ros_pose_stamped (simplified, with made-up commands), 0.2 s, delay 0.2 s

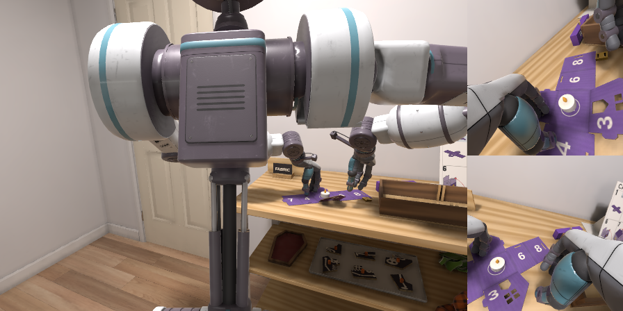R 502 -407 91, 10 20 -98, 72 -69 -7, 34, tips 21 31 153, 30 85 155, 6 86 155. L 627 -268 22, 1 0 -100, -77 63 -1, 40, tips 23 -29 153, 30 -89 155, 6 -90 155. Base. Camera -515 -57 473, 96 10 -24, 9 -99 -4
right_pose: {position: {x: 0.5021, y: -0.4074, z: 0.0910}, orientation: {x: -0.915, y: -0.389, z: -0.084, w: 0.071}}
right_gripper: {position: 0.0339}
right_thumb: {thumb_x: 0.0213, thumb_y: 0.0309, thumb_z: 0.1530}
right_index: {index_x: 0.0299, index_y: 0.0849, index_z: 0.1549}
right_middle: {middle_x: 0.0060, middle_y: 0.0855, middle_z: 0.1546}
left_pose: {position: {x: 0.6275, y: -0.2679, z: 0.0223}, orientation: {x: -0.428, y: 0.904, z: -0.002, w: 0.003}}
left_gripper: {position: 0.0402}
left_thumb: {thumb_x: 0.0231, thumb_y: -0.0288, thumb_z: 0.1530}
left_index: {index_x: 0.0299, index_y: -0.0890, index_z: 0.1548}
left_middle: {middle_x: 0.0056, middle_y: -0.0899, middle_z: 0.1546}
base: {forward: 0.0000, left: 0.0000, turn_left: 0.000}

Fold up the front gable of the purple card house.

right_pose: {position: {x: 0.4981, y: -0.4150, z: 0.0765}, orientation: {x: -0.895, y: -0.424, z: -0.129, w: 0.045}}
right_gripper: {position: 0.0336}
right_thumb: {thumb_x: 0.0213, thumb_y: 0.0301, thumb_z: 0.1530}
right_index: {index_x: 0.0299, index_y: 0.0848, index_z: 0.1549}
right_middle: {middle_x: 0.0063, middle_y: 0.0862, middle_z: 0.1543}
left_pose: {position: {x: 0.6269, y: -0.2663, z: 0.0133}, orientation: {x: -0.429, y: 0.904, z: 0.006, w: 0.003}}
left_gripper: {position: 0.0431}
left_thumb: {thumb_x: 0.0221, thumb_y: -0.0251, thumb_z: 0.1534}
left_index: {index_x: 0.0300, index_y: -0.0872, index_z: 0.1550}
left_middle: {middle_x: 0.0056, middle_y: -0.0901, middle_z: 0.1547}
base: {forward: -0.0002, left: 0.0000, turn_left: 0.000}
